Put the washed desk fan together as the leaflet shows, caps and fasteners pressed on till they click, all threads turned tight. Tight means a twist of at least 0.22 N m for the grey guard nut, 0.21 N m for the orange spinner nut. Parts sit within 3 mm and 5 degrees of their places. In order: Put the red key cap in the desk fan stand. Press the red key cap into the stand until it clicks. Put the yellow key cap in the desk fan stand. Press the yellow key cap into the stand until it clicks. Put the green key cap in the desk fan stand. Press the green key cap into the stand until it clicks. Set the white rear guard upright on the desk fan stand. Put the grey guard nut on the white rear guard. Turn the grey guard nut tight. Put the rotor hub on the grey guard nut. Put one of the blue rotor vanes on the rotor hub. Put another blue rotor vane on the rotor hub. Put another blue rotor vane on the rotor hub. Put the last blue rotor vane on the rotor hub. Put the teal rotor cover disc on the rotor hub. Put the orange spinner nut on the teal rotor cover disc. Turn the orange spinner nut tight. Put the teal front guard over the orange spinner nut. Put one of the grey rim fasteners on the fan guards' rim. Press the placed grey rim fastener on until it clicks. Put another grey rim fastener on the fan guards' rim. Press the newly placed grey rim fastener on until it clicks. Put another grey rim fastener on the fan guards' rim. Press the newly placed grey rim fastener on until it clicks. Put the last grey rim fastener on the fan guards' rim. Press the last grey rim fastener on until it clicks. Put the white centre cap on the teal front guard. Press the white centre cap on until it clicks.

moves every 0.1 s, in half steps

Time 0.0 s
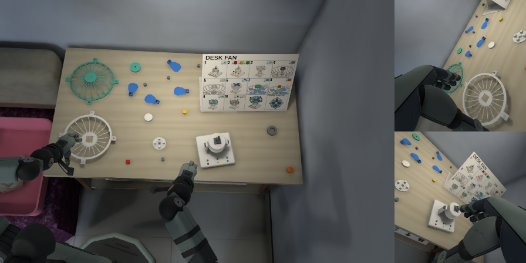C569 R509808329500600500530500595081t513490603i518589604m503590605r489590602e529761246 L406821354500600499470499405081t513510603i518411604m503411605r489410602e337753314

R499498497 L498498499
Lm500501500
L499500497i498500500m500516499r500509501
Li497500500m500537488r500536496
Li496500500m501547468r502554473
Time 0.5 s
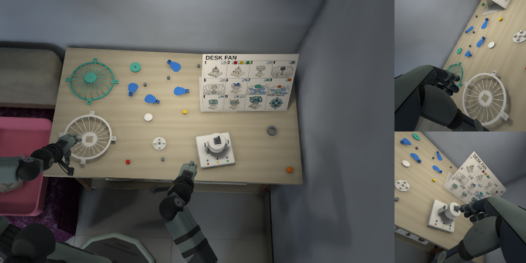C569 R509808329500600500530500595081t513490603i518589604m503590605r489590602e529761245 L406821354500600499470499405073t513510603i515411604m503438599r489434602e337753314

Li497500500m502535463r502544457
Lr502520462
hold
Lm500501494r500501494
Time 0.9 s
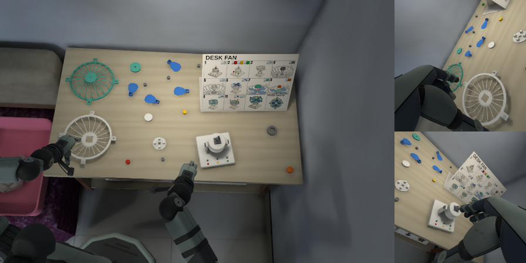C569 R509808329500600500530500595081t513490603i518589604m503590605r489590602e529761245 L406821354500600499470499405061t513511603i513411604m505464566r491467559e337753314

Lm500500496r500499496
L512514500502506501500t500497501i500503501m500500497r500499497
L531540503503516507500t500493501i500507501
R498500499 L555566506505530510500t500490501i500510501
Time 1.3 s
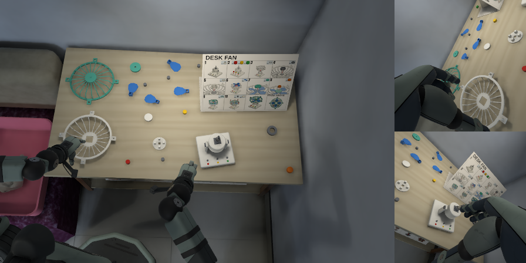C569 R509808328500600500530500595081t513490603i518589604m503590605r489590602e529761246 L410826355497600501463499407053t513506604i513417605m505464563r491466556e340753317

L572584509508544514500t500489500i500510500
L577594508511554516500t500489500i500510500
L576596507514560516500t500489500i500510500
L574594506517562515500t500489500e563560558
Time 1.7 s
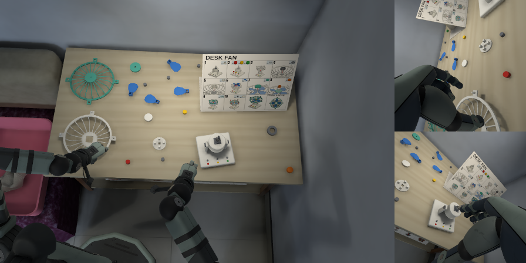C569 R509809329500600500530500595081t513490603i518589604m503590605r489590602e529761246 L426846357487598512430499429033t513492605i513430605m505464563r491466556e355760328

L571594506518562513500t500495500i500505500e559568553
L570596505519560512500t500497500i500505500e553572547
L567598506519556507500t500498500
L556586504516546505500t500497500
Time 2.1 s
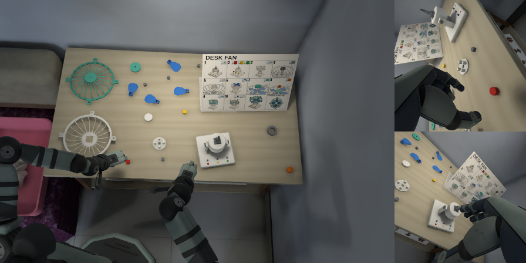C569 R509808329500600500530500595081t513490603i518589604m503590605r489590602e529761245 L441867359488595529407499464025t513487605i513435605m505464563r491466556e368774338

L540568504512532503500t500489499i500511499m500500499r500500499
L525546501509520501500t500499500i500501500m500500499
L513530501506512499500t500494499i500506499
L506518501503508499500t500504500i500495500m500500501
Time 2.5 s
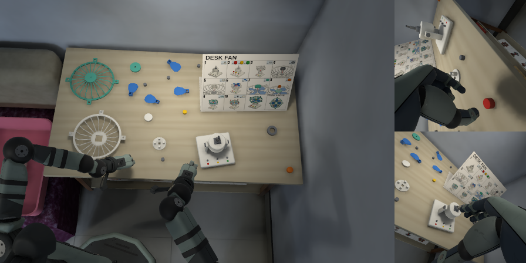C569 R509808329500600500530500595081t513490603i518589604m503590605r489590602e529761245 L446876360491593536403500477017t513481604i513440605m505464562r491466555e373783341

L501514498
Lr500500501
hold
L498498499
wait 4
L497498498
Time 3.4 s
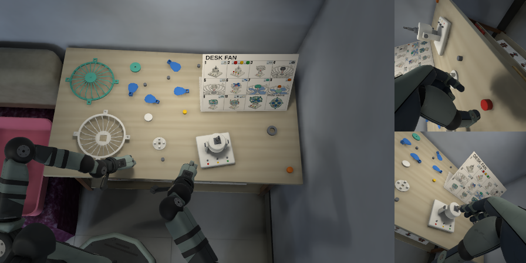C569 R509808329500600500530500595081t513490603i518589604m503590605r489590602e529761245 L447877360492593536402500478023t513485604i513436605m505464563r491466556e374784342

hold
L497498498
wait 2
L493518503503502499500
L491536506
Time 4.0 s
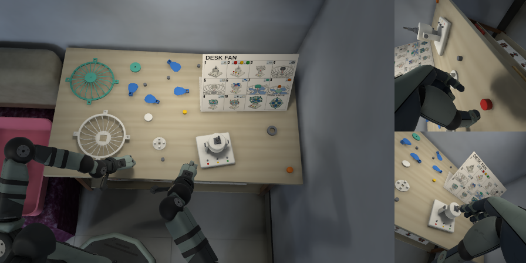C569 R509808328500600500530500595081t513490603i518589604m503590605r489590602e529761245 L446878360492593537402500478023t513485604i513436605m505464563r491466556e373785342

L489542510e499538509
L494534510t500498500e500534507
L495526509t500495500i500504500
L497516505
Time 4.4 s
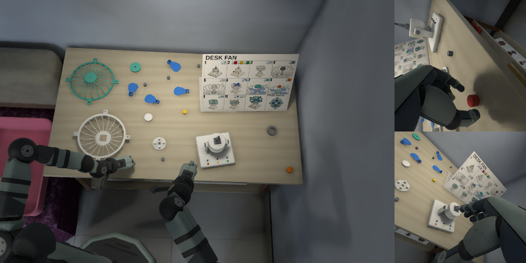C569 R509808329500600500530500595081t513490603i518589604m503590605r489590602e529761245 L445886362492593537402500479021t513484604i513436605m505464563r491466556e373791343

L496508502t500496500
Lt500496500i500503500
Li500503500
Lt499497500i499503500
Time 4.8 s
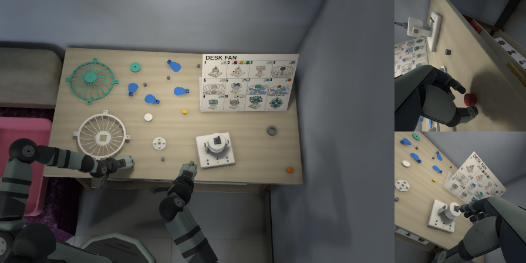C569 R509808329500600500530500595081t513490603i518589604m503590605r489590602e529761245 L445888363492593537402500479014t513479604i513441605m505464563r491466556e373792343

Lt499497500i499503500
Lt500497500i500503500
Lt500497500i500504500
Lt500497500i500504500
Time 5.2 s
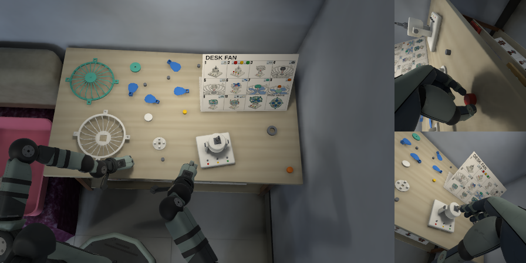C569 R509808329500600500530500595081t513490603i518589604m503590605r489590602e529761245 L445887363492593537402500479009t512475604i513444605m505464563r491466556e373792343

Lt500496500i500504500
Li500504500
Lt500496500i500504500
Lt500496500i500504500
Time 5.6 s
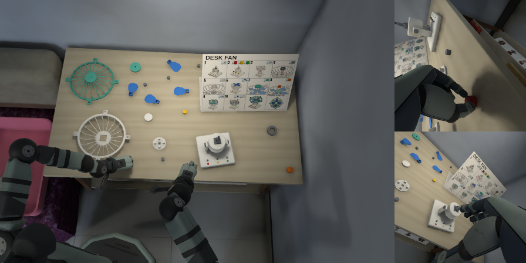C569 R509808329500600500530500595081t513490603i518589604m503590605r489590602e529761245 L445887363492593537402500479002t513471604i513449605m505464563r491466556e373792343

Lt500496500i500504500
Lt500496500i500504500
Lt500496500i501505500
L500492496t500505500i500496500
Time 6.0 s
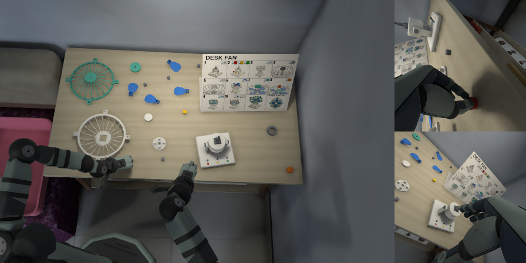C569 R509808329500600500530500595081t513490603i518589604m503590605r489590602e529761245 L445887363492593537402500479000t513467605i513453606m505464563r491466556e373792343

L500474488t500511500i499491500
L501460484t500513500i499487500
L501460484t500512500i499488500
L501468487t500510500i500490500
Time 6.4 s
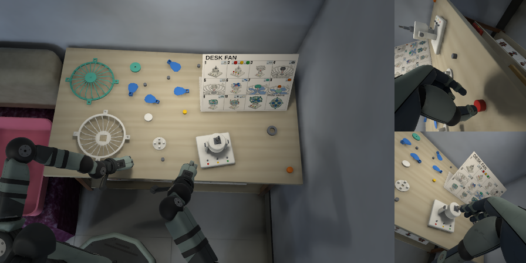C569 R509808329500600500530500595081t513490603i518589604m503590605r489590602e529761245 L445881360492593537402500479014t513479605i513442606m505464563r491466556e373787342

L502478489i500494500
L500484493
L499490494
L498492496
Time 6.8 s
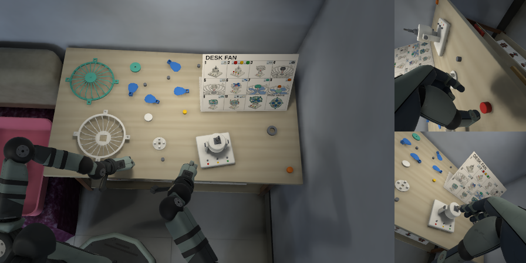C569 R509808329500600500530500595081t513490603i518589604m503590605r489590602e529761245 L446878359492593537402500479023t512485605i513436606m505464563r491466556e373784341

hold
hold
hold
L493518507
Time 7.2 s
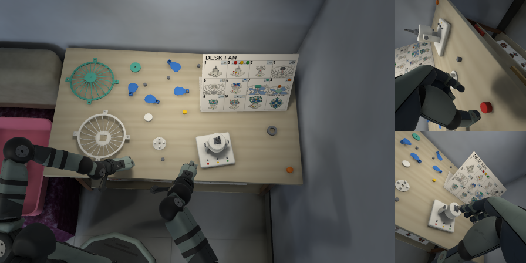C569 R509808329500600500530500595081t513490603i518589604m503590605r489590602e529761245 L446877359492593537402500479023t512486605i513436606m505464563r491466556e373784341

L488536516e494534510
L487544518e494538510
L489538517t500497500i500503500e500532507
L494528510500500500500t500494500i500506500e504526505
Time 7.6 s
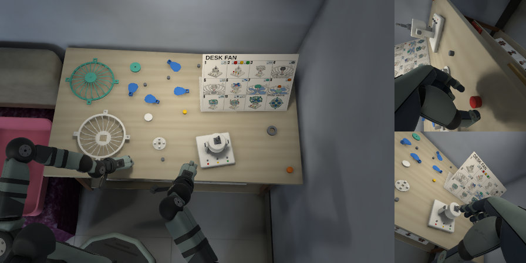C569 R509809329500600500530500595081t513490603i518589604m503590605r489590602e529761245 L444885362492593537402500479023t512485605i513436606m505464563r491466556e372790343

L496518507t500494500e498518503
L498508503t500495500i500506500
Lt500496500i500506500
Lt500496500i500506500
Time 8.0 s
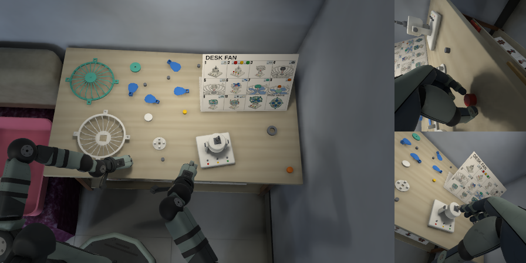C569 R509808329500600500530500595081t513490603i518589604m503590605r489590602e529761245 L444888364492593537402500479013t513479605i513443606m505464563r491466556e372792344

Lt500495500i500506500
Li500507500
Lt500495500i501507500
Lt500495500i501507500
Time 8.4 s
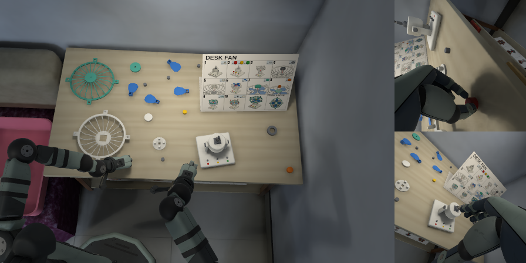C569 R509808329500600500530500595081t513490603i518589604m503590605r489590602e529761245 L444888364492593537402500479004t513474605i513451606m505464563r491466556e372792344

Lt500498499i501503499
Lt500495498i501506497m500500499r500500499
Lt501495498i501507497m500500497r500500497
Lt500493498i501508497
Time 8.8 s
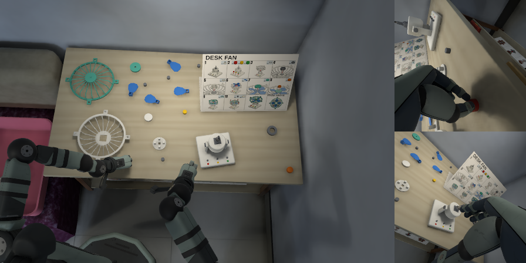C569 R509808329500600500530500595081t513490603i518589604m503590605r489590602e529761245 L444888363492593537402500479000t513471604i514457605m505464562r491466555e372792344

Lm500500497
Li501505499m500500498r500500498
Lt501501500i500497500m500500499r500500499
Lt500510501i498486501m500500502r500500501
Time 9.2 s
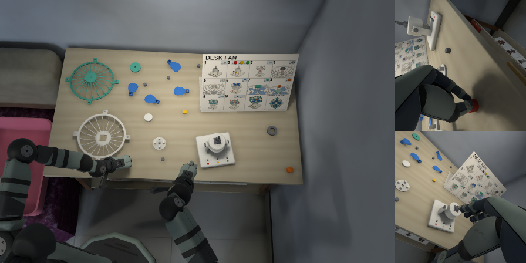C569 R509808329500600500530500595081t513490603i518589604m503590605r489590602e529761245 L444888363492593537402500479000t512469603i514459605m505464559r491466552e372792343

Lt500516501i498478501m500500503r500500503
Lm500500502r500500503
Lt500509500i500489500m500500502
hold
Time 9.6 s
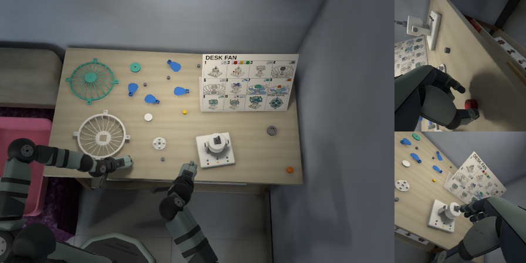C569 R509808329500600500530500595081t513490603i518589604m503590605r489590602e529761245 L444888364492593537402500479021t512484604i513438606m505464562r491466555e372792344

hold
hold
hold
L498496496
L499480490
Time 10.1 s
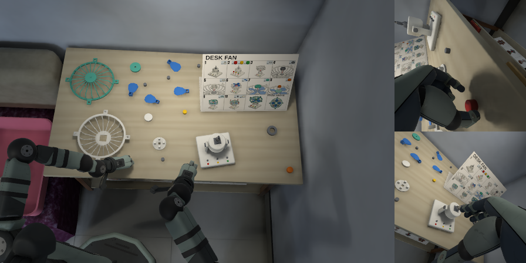C569 R509808329500600500530500595081t513490603i518589604m503590605r489590602e529761245 L443887363492593537402500479023t512486604i513436606m505464563r491466555e372792343

L501462484
L502458482
L502466485
L502476489
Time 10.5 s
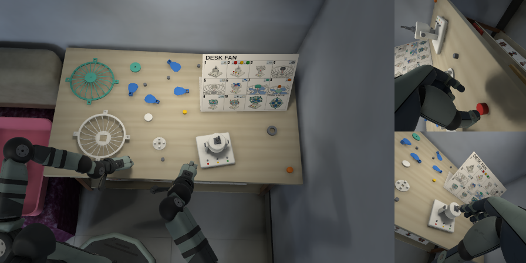C569 R509808328500600500530500595081t513490603i518589604m503590605r489590602e529761245 L444880360492593537402500479023t512486604i513436606m505464563r491466555e372786342

L500482493
L499486494
hold
L498496496
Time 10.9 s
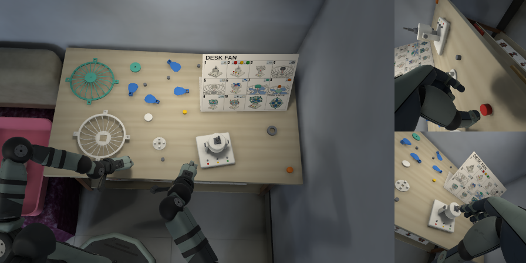C569 R509808329500600500530500595081t513490603i518589604m503590605r489590602e529761245 L444878359492593537402500479023t512486604i513436606m505464563r491466555e372784342

hold
L498498499
hold
L497502501
L494520513
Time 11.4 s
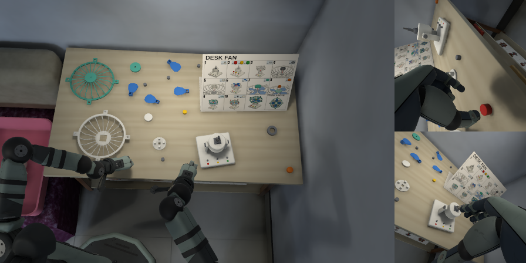C569 R509808329500600500530500595081t513490603i518589604m503590605r489590602e529761245 L444878360492593537402500479023t512486604i513436606m505464563r491466555e372784342

L489538526
L488546528
L490542524500500500500t500498500i499502500
L492532516t500495500i499505500e499532506
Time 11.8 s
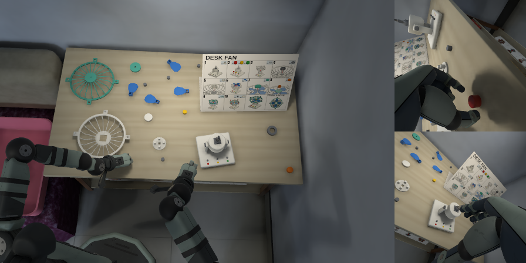C569 R509808329500600500530500595081t513490603i518589604m503590605r489590602e529761245 L442887365491593537402499479022t512485604i513437606m505464563r491466555e372790343

L496522510i500506500
Lt500496500i500506500
L498502499t500496500i500506500
Li500506500
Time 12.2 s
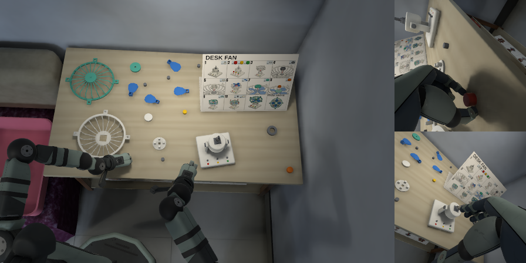C569 R509808329500600500530500595081t513490603i518589604m503590605r489590602e529761245 L442889366492593537402500479013t513480604i512444606m505464563r491466555e371793344

Lt500497500i501506500
Lt500496500i501507500
Lt500496500i501506500
Lt500498500i500504499
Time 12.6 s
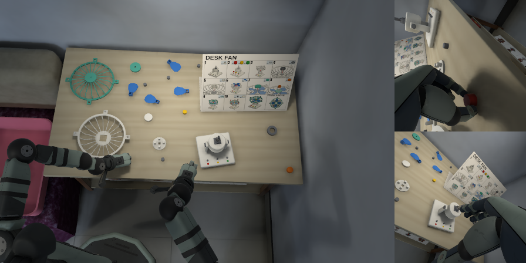C569 R509808329500600500530500595081t513490603i518589604m503590605r489590602e529761245 L442889366492593537402500479009t513478605i513449606m505464563r491466555e371794344

Lt501494498i501507497m500500498r500500498
Lm500500497
Lt501491498i501508498r500500497
Lm500500497
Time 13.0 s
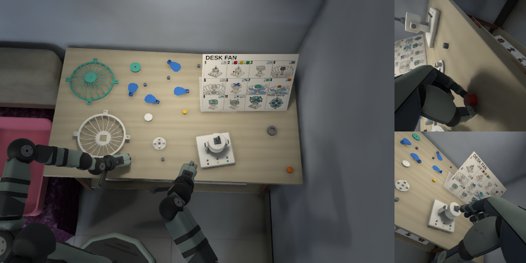C569 R509808329500600500530500595081t513490603i518589604m503590605r489590602e529761245 L442890366492593537402500479008t513477604i513450606m505463560r491466553e371794344

Lm500500497r500500498
L498496499
L498478499m500500497r500500498
L500458496500502500500
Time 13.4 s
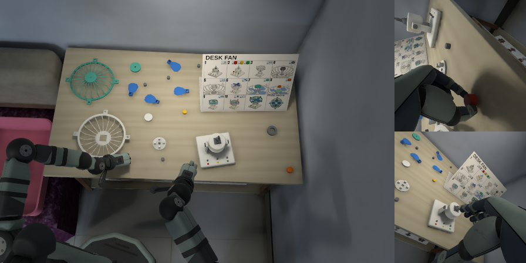C569 R509808329500600500530500595081t513490603i518589604m503590605r489590602e529761245 L442888366492593537402500479008t513477604i513450606m505463557r491466551e371792344

L514444485500510500500
L528438473500522500500r500499499
L545434457500534500500
L557432446500544500500e515462488
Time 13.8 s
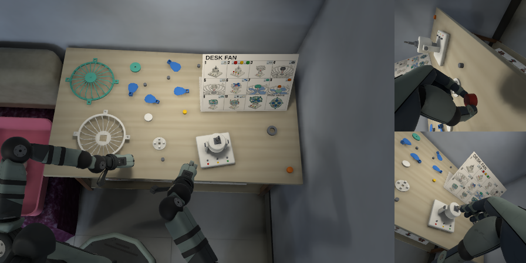C569 R509808329500600500530500595081t513490603i518589604m503590605r489590602e529761245 L450874360499593538400500497008t513477604i513450606m505463556r491465549e371783341

L566432439500552500500e517466487
L568434439500554500500e527470486
L568438439500552500500
L563442443500544500500
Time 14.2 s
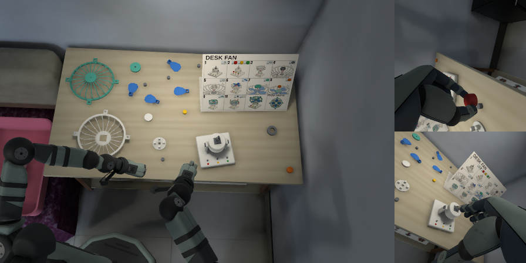C569 R509808329500600500530500595081t513490603i518589604m503590605r489590602e529761245 L465860347513593536406499535008t513477604i513450606m505463556r491465549e377776338

L550454453500532500500
L536468464498520499500
L517482480498510499500
hold
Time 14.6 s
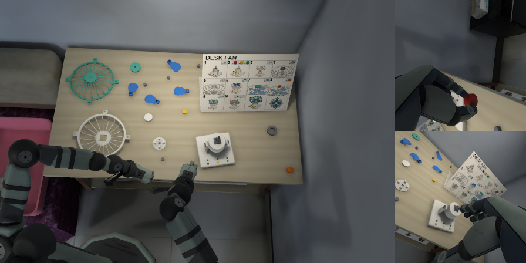C569 R509808329500600500530500595081t513490603i518589604m503590605r489590602e529761245 L472855341517593533412500547008t513477604i513450606m505463556r491465549e382772336

hold
L497500501
hold
B504495504
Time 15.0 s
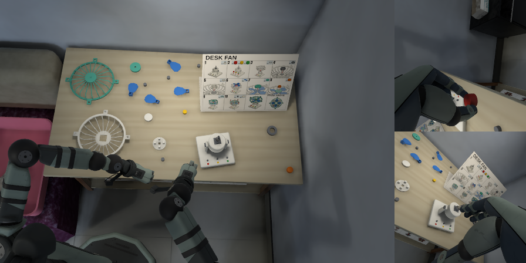C569 R509808329500600500530500595081t513490603i518589604m503590605r489590602e529761246 L472855341517593533412500547008t513477604i513450606m505463556r491465549e382772336

B510486511
B518475519
B524466526
B530458532
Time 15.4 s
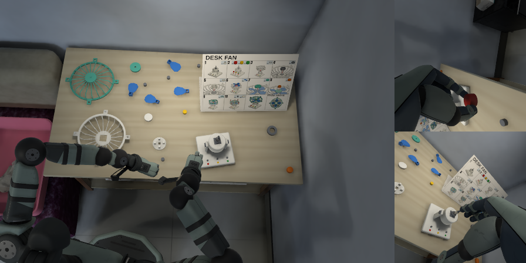C569 R514808337500600500525500597081t513490603i518589604m503590605r489590602e539761255 L477855348516593534409500542008t513477604i513450606m505463556r491465549e388773338

B535453536
B538449539
B539447541
B539447541
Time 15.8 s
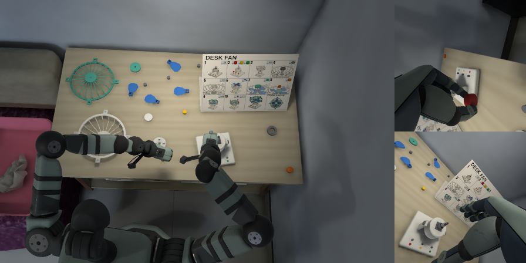C569 R530809360500600500513500599081t513490603i518589604m503590605r489590602e561761278 L491855366511593536405500530008t513477604i513450606m505463556r491465549e402773343

Lt499493498i501509497m500499499r500500499 B537450539
B534455536
B529461531
B523468524
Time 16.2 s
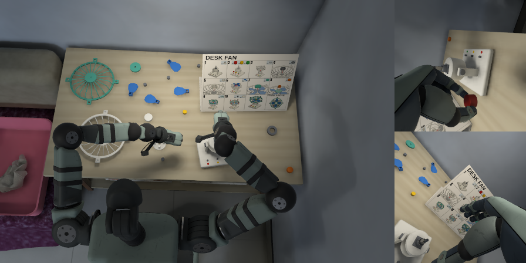C569 R539809379499600500503500600081t513490603i518589604m503590605r489590602e578761302 L499855381507593536402500520009t511478604i513450606m505462555r491465549e413772350

Lt501492499 B516477517
L497496493 B509488509
hold
hold
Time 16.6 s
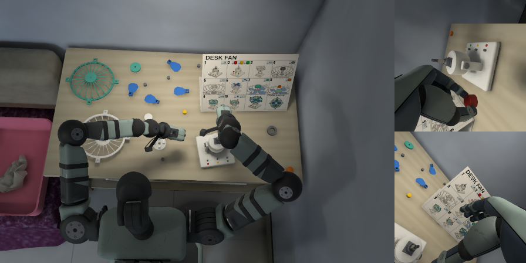C569 R540808383499600500501500600081t513490603i518589604m503590605r489590602e584761310 L501855384507593537402500518009t512478605i513451606m505462555r491465548e417772352

hold
hold
hold
hold
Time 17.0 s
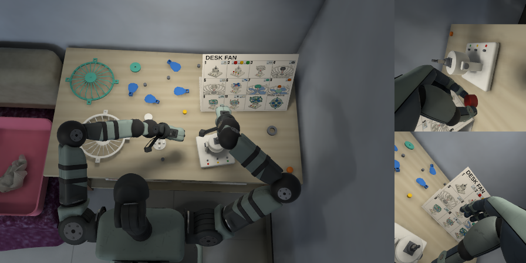C569 R540809383500600500501500600081t513490603i518589604m503590605r489590602e584761310 L501855384507593537402500518009t512478605i513451606m505462555r491465548e417772352

Lt502491498i501507498
hold
hold
hold
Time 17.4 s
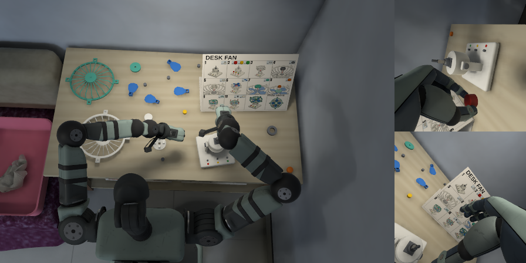C569 R540808383500600500500500600081t513490603i518589604m503590605r489590602e584761310 L501855384507593537402500518009t512478605i513450606m505462555r491465548e417772352

L504504470
L516512439
L541522422
L566534423
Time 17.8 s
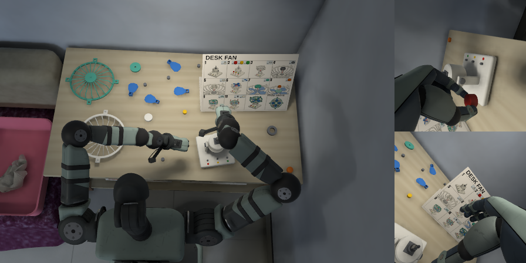C569 R540808383500600500501500600081t513490603i518589604m503590605r489590602e584761310 L507858372507593537402500518009t512478605i513450606m505462555r491465548e421772352

L587546436
L595552453e597546506
L594554473e592558503
L585552491
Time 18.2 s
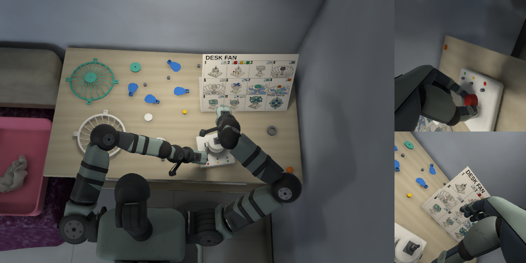C569 R540809383499600500501500600081t513490603i518589604m503590605r489590602e584761310 L527870364506593537402500518009t512478605i513450606m505462555r491465548e441780353

L563544508
L541534518e535552500
L521522520e513544506
L508512517e504530505
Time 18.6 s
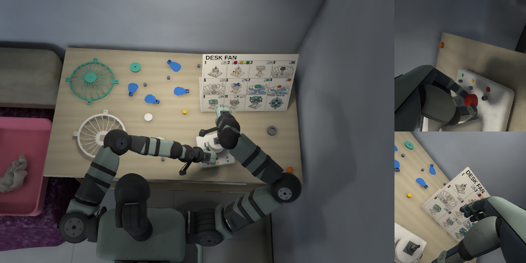C569 R540808383500600500500500600081t513490603i518589604m503590605r489590602e583761310 L536876368506593537402500518009t512478605i513450606m505462555r491465548e450791353

L503504514e501518503
L500504507
hold
L498500499
hold
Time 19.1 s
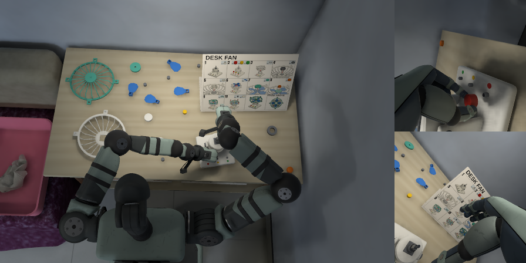C569 R540808383500600500501500600081t513490603i518589604m503590605r489590602e583761310 L536877370507593537402500518009t512478605i513450606m505462555r491465548e450793353

hold
L499502494501500498500
L499508490499500497500
L499510490499500497500
L500508493499500497500
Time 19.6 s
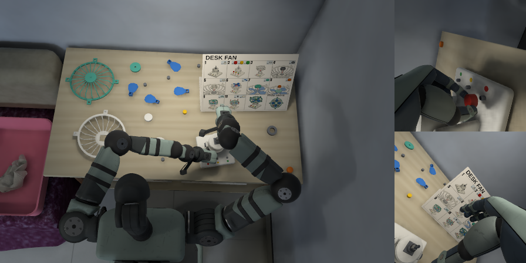C569 R540808383500600500501500600081t513490603i518589604m503590605r489590602e583761310 L536879369508593537402501518009t512478605i513450606m505462555r491465548e450794354

L500508496
L499508497
L499506497
L498506496
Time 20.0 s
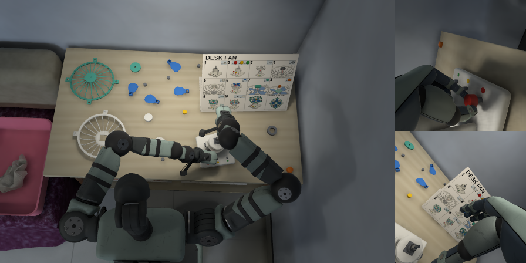C569 R540808383500600500501500600081t513490603i518589604m503590605r489590602e583761310 L537881368508593536402502518009t512478605i513450606m505462555r491465548e450796354

L497510498
L498512499e495522504
L498512499e495524504
L498506499e495522504
